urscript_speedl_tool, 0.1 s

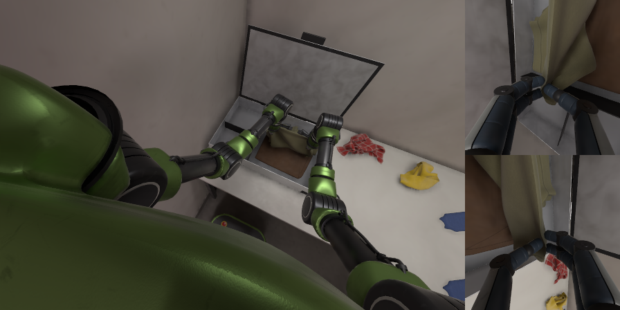R 407 790 464, 26 83 50, 37 -56 74, 1, tips 0 -8 143, 12 11 146, -12 10 146. L 230 789 555, 25 83 50, -37 56 -74, 0, tips 0 10 142, 12 -5 145, -12 -4 146. Base. Head 26 64. Camera 967, 0 90 43, 100 0 0

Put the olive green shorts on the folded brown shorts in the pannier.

speedl(in_tool([0.001, -0.077, 0.012, 0.13, 0.00, 0.00]), a=5) # right
rq_move(255) # right
set_thumb([0.000, 0.000, 0.000]) # right
set_index([0.000, 0.000, 0.000]) # right
set_middle([0.000, 0.000, 0.000]) # right
speedl(in_tool([0.001, 0.074, 0.015, -0.12, 0.00, 0.00]), a=5) # left
rq_move(255) # left
set_thumb([0.000, 0.000, 0.000]) # left
set_index([0.000, 0.000, 0.000]) # left
set_middle([0.000, 0.000, 0.000]) # left
set_base([0.000, 0.000, 0.00])
set_head([0.00, 0.00])
